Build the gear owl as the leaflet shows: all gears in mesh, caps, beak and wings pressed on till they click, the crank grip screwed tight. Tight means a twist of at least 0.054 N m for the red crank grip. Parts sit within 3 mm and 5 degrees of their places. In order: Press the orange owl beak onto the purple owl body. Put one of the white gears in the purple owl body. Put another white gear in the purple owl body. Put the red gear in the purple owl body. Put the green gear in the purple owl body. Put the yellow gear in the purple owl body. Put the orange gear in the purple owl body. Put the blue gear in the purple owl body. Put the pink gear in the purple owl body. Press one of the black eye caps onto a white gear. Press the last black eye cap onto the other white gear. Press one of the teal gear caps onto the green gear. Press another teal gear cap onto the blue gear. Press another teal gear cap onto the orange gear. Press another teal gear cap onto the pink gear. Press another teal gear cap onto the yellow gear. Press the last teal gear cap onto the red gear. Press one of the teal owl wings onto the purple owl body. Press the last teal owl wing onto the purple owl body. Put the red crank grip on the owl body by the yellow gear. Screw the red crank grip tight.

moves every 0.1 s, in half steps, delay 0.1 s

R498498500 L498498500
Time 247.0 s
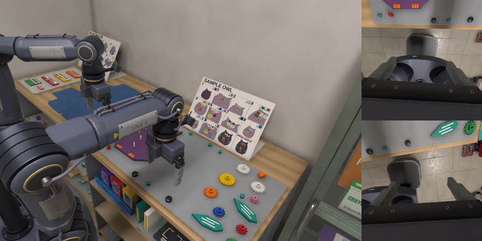C533 R496632384500600500570500428110e444569326 L436617434500600500570500429110e358565438

B505502502
B517505508
B532510516
B542513521
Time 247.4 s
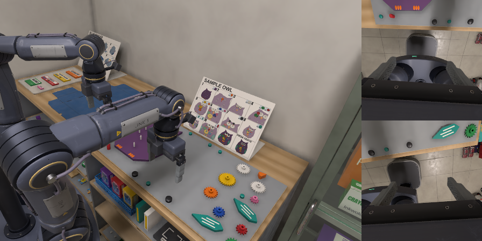C533 R497632389500600501571500429110e446569329 L437617437500600500571500430110e359565441

B542513520
B532510515
L495498491 B517505508
hold
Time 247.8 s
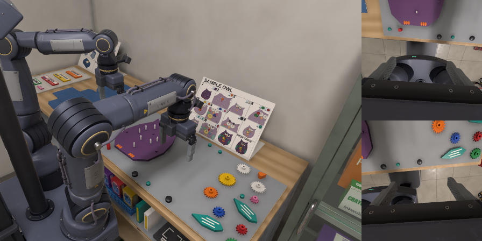C533 R505632410500600500574500433110e456569347 L442617456500600499575500433110e364565454

R495498491
hold
hold
hold
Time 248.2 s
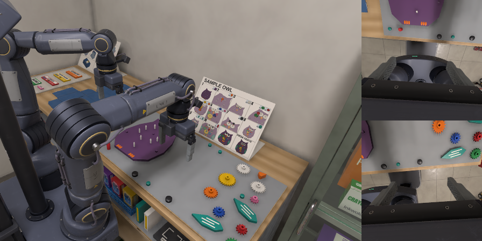C533 R504632409500600500574500433110e456569348 L441617455500600500575500433110e364565455

hold
hold
hold
B500493500
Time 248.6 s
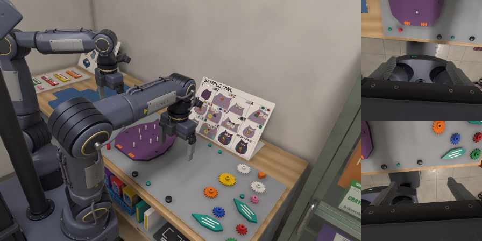C533 R505632410500600500574500433110e456569348 L442617455500600500575500433110e364565455

B500479500
B500462500
B500450500
B500442500
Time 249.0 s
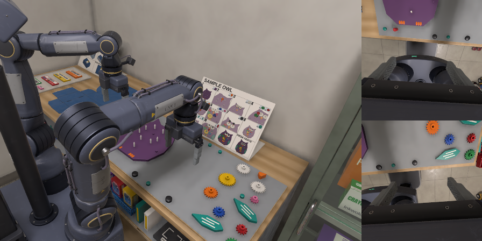C533 R512632403500600500574500433110e462569343 L449617449500600499575499433110e370565450

B500441500
B500446500
B500453500
B500467500
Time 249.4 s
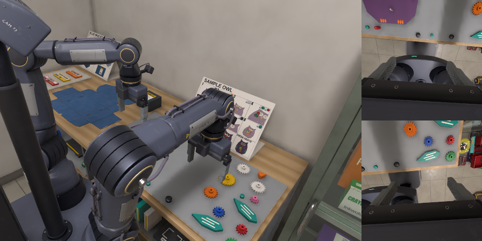C533 R530632387500600500574500433110e480569328 L467617433500600500575500433110e387565434

B500484500
hold
hold
hold
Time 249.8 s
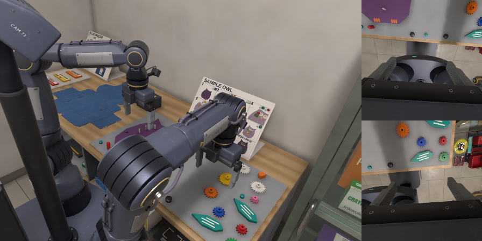C533 R534632384500600500574500433110e486569322 L471617429500600500575500433110e393566428

hold
hold
hold
hold
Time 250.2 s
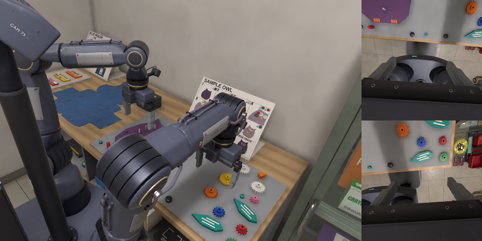C533 R534632383500600500574500433110e486569322 L471617429500600500575500433110e394565428

R509502509500498498500
R526508523502494498460
R547516544504488496460
R568524560507482495460
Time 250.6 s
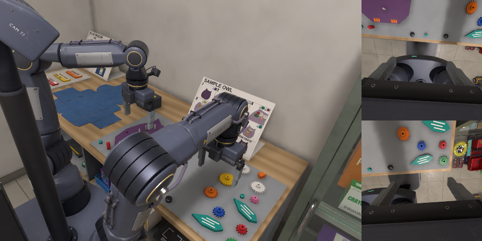C533 R538633387500600501576500435110e489569323 L471617429500600500575500433110e393565428

R577526571507480495500
R580528573507480495460
R582528576509478493461
R582528574509478493500
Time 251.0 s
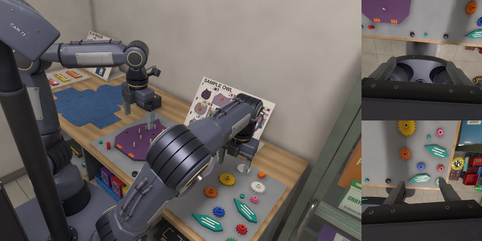C533 R554639401503600506585501447070e504571334 L471617429500600500575500433110e393565428

R582528576509480493500
R582530576509480495500
R580534575511478495500
R578536573511478495500
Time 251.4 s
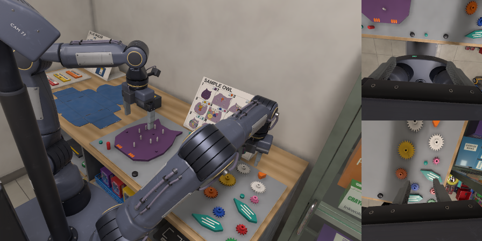C533 R571646417505599512592500460049e518578347 L471617429500600500575500433110e393565428

R576540573511480495500
R575546571509480495500
R573552568509480495500
R569558564510480497500
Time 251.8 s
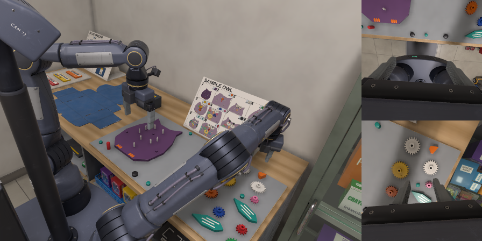C533 R588655432505598519597500474049e531591360 L471617429500600500575500433110e393565428

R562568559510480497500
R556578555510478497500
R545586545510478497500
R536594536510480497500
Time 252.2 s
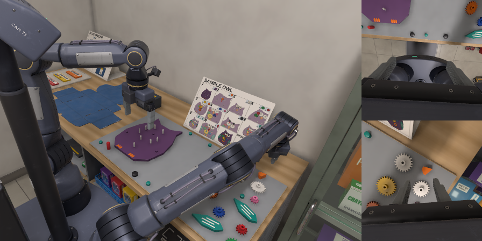C533 R600670444502597526599501489049e541609373 L471617429500600500575500433110e393565428

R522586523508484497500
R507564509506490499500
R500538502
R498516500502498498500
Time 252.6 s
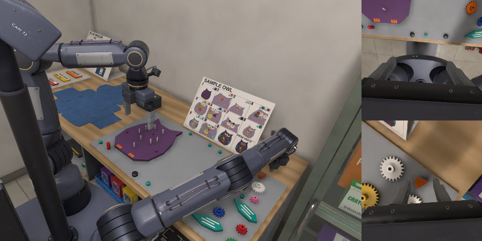C533 R605686448500595531600500499049e545623378 L471617429500600500575500433110e393565428

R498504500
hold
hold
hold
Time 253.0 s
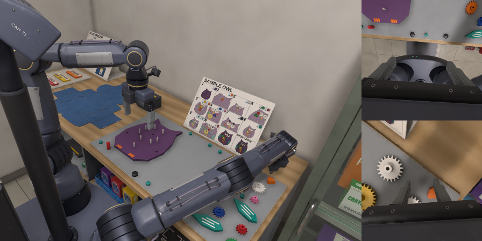C533 R605688448501595531600500499049e546624377 L471617429500600500575500433110e393565428

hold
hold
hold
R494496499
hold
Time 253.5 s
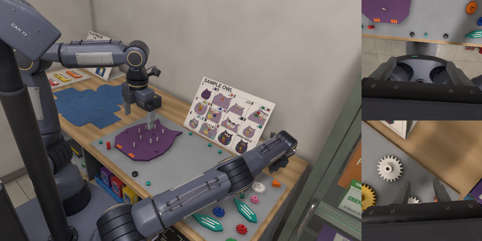C533 R605688448501595531600500499049e546624377 L471617429500600500575500433110e393565428

hold
hold
R507486489500516500500
R519478478500534500500
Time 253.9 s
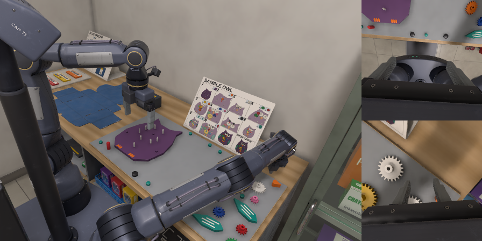C533 R604687448501595531600500499049e546623377 L471617429500600500575500433110e393565428

R536480462500556500500
R548492451500566502500e504490480
R548504449500564502500
R537514460500550500500
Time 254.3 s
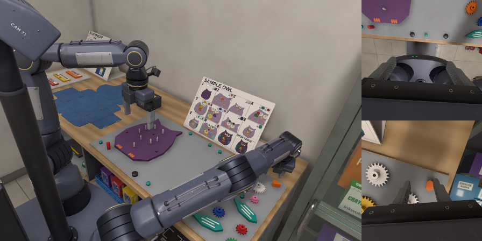C533 R613685439512595529592501460049e546619373 L471617429500600500575500433110e393565428

R519514478500530500500
R505508492
R498504498
hold
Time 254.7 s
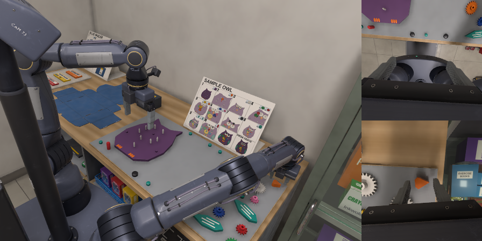C533 R617688436516595526583501444049e546619372 L471617429500600500575500433110e393565428

hold
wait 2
R498514502498500498500
R498530502
R498532502500500498500
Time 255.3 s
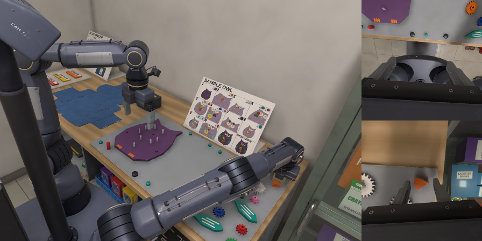C533 R617690436517595525583500444049e546620372 L471617429500600500575500433110e393565428

R498518500
R498506498
hold
hold
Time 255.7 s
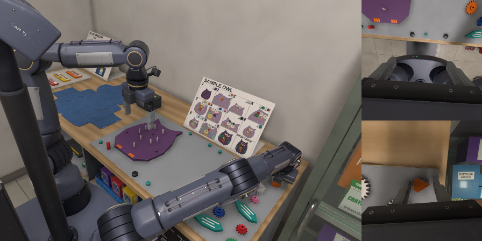C533 R617694436518595526583500444049e547621372 L471617429500600500575500433110e393565428

R498498500500500500460
R498498500500500500460
R496498500500500500460
R496496500
hold
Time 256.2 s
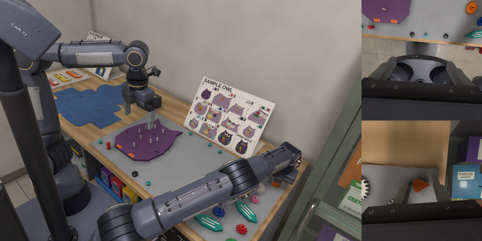C533 R617694436517595526583500444049e547621372 L471617429500600500575500433110e393565428

R498498500500500500464
R498496500
R498486500
R496470500500502498500
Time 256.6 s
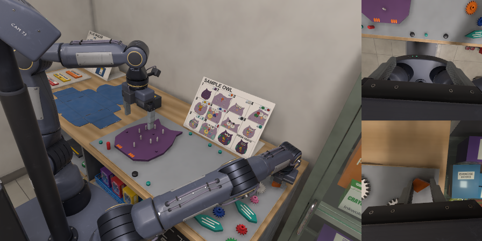C533 R617694436517595526583500444034e547621372 L471617429500600500575500433110e393565428

R490450503500512498500
R475432505500522500500
R448430514500532500500
R419440523500538500500
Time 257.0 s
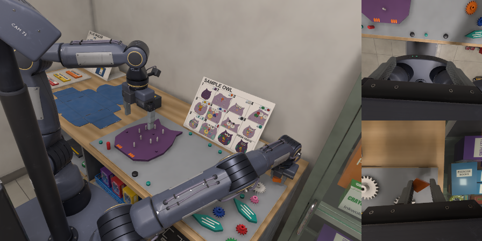C533 R615685436520595524578500437034e544615372 L471617429500600500575500433110e393565428

R396460529500540500500
R390480530500538500500
R386494532500540502500
R386498532500540502500e447456528
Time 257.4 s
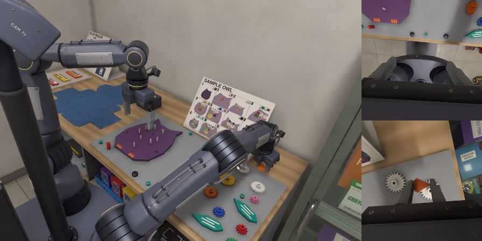C533 R596676442526595518558500419034e533598373 L471617429500600500575500433110e393565428

R384498533500540500500e444464532
R388498530500540500500e444470536
R386498532500540500500e443476540
R396498529500538500500
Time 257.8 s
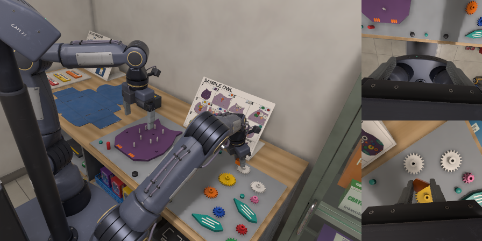C533 R573676448530595511533500406034e521589379 L471617429500600500575500433110e393566428

R417500523500530500500
R444498514500520502500
R471498505
hold
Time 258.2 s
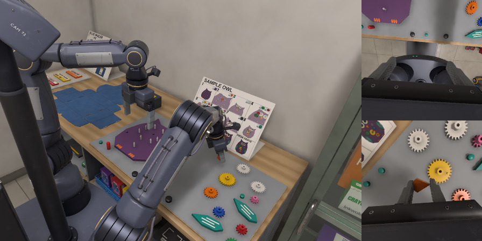C533 R556676453531595504512500401034e512586385 L471617429500600500575500433110e393566428

R498500500500500500500
hold
hold
B500501500
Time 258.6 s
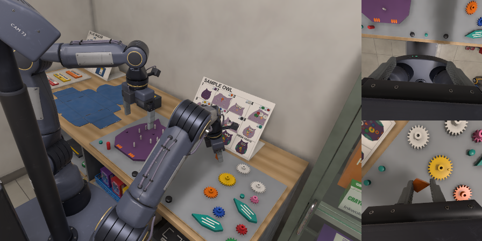C533 R555676454531595503511500401034e512586386 L471617429500600500575500433110e393566428

B500508500
B500522500
B500538499
B500551499
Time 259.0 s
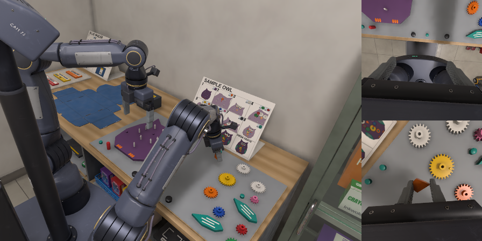C533 R553677455531595504511500401034e509586388 L469617430499600500575500433110e391566431

R494496503 B500557499
B500559499
B500555499
B500543499
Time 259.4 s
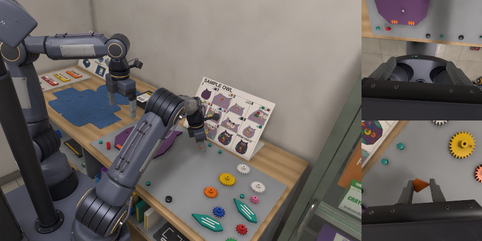C533 R536676471531595503511500401034e492586403 L452617446500600500574500433110e374566446

B500530500
B500514500
hold
hold
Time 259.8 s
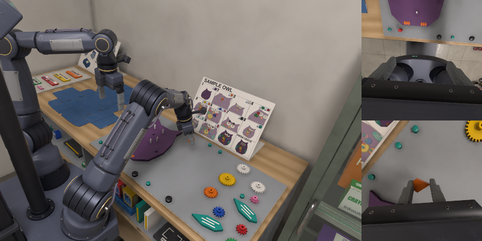C533 R525676480531595503510499401034e482586411 L442617455500600499574499433110e365566454

hold
hold
hold
hold
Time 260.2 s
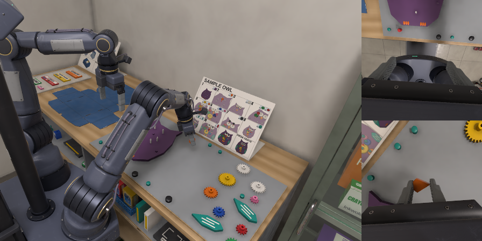C533 R526676479531595503510500401034e483586411 L442617455500600500574500433110e365566454

hold
L494506513
R496498500 L488512533500500500460
R485500506500506500500 L479524560500500500460
R470502517500514500500 L473532583500500500460
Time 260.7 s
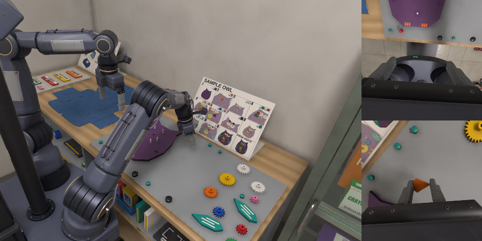C533 R526676479531595503510500401034e483586411 L441619458500600499574500433110e364566455

R448504532500524500500 L467540597
R429506542500530500500 L467540601500500500460
R416508549500536500500 L464542603502500500460
R416508549500538500500 L465540601502500500460
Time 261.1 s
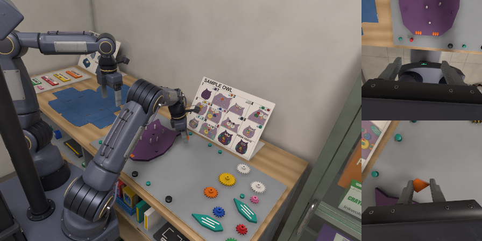C533 R516677485531595498495500400034e477588418 L436626477500600499574499433079e360567458

R416508551500538500500 L463540600502500498474
R414508551502538500500 L460540602
R414508549502536500500 L453538595
R414508549500538500500 L444534590
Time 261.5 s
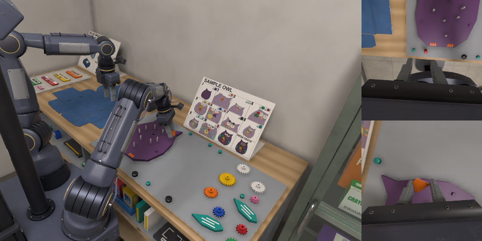C533 R499679496529595490468500405034e467593430 L428635498500600499574499433039e360567460

R416512549500538500500 L427528576
R420516547500536500500 L412524565
R438526535502530500500 L405528542
R459534522502524500500 L405540524
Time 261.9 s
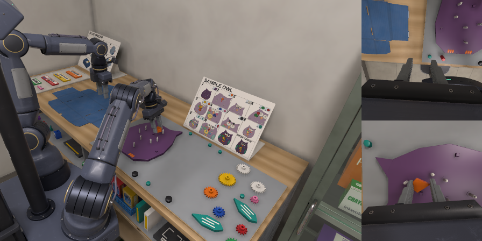C533 R482682506526595483444500417034e457604442 L414642515501600500574499433039e357568462

R483528508500514500500 L426566510
R496514502 L451590505
L472604501500500502500
R500500496502500500500 L484602498
